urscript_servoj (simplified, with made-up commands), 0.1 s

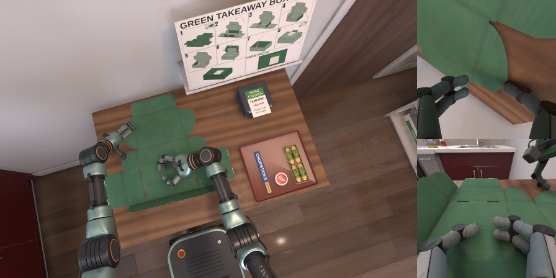R joints 28 -6 57 57 -84 -4, 565 28 16, 2 89 -46, 100 0 4, 21, tips 0 -20 129, 12 18 130, -12 18 130. L joints 55 -3 28 20 -53 -76, 773 132 24, 49 -32 -81, -22 86 -46, 57, tips 0 37 136, 12 -36 137, -12 -36 137. Torso joints 754. Base. Camera 413 -133 1147, 20 -6 -98, -28 -96 0
right: servoj([0.4924, -0.1129, 1.0035, 0.9965, -1.4594, -0.0727])
right: rq_move(213)
right: set_thumb([0.000, -0.020, 0.129])
right: set_index([0.012, 0.018, 0.130])
right: set_middle([-0.012, 0.018, 0.130])
left: servoj([0.9606, -0.0508, 0.4846, 0.3452, -0.9292, -1.3183])
left: rq_move(140)
left: set_thumb([0.000, 0.037, 0.136])
left: set_index([0.012, -0.036, 0.137])
left: set_middle([-0.012, -0.036, 0.137])
set_torso([0.754])
set_base([0.000, 0.000, 0.0000])

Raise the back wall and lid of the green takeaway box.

right: servoj([0.4989, -0.1099, 0.9365, 0.9976, -1.4499, -0.0857])
right: rq_move(212)
right: set_thumb([0.000, -0.019, 0.130])
right: set_index([0.012, 0.019, 0.131])
right: set_middle([-0.012, 0.018, 0.135])
left: servoj([0.9920, -0.0502, 0.4161, 0.3563, -0.8965, -1.3333])
set_torso([0.752])
